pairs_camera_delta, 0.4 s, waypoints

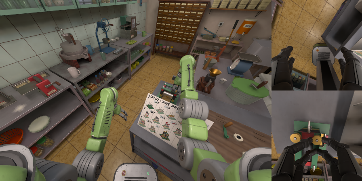R 322 1 743, 0 69 72, -43 65 -63, 18, tips 19 -16 145, 18 18 146, -18 4 146, -18 -5 146. L -144 198 673, 0 69 72, 100 1 -1, 126, tips 18 74 147, 18 -74 147, -18 -74 147, -18 74 147. Base. Camera 711, 0 -69 -72

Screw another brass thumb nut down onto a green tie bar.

R: position x=+12 y=-7 z=+7 rotation rx=+0.3 ry=+36.0 rz=+37.6 grip=-14 thumb thumb_x=+0 thumb_y=+30 thumb_z=-17 index index_x=+0 index_y=-43 index_z=-29 middle middle_x=+0 middle_y=-43 middle_z=-36 ring ring_x=+0 ring_y=+42 ring_z=-36 | L: position x=+0 y=+0 z=+0 rotation rx=+0.1 ry=+0.0 rz=+0.0 | base forward=+0 left=+0 turn_left=+0.0
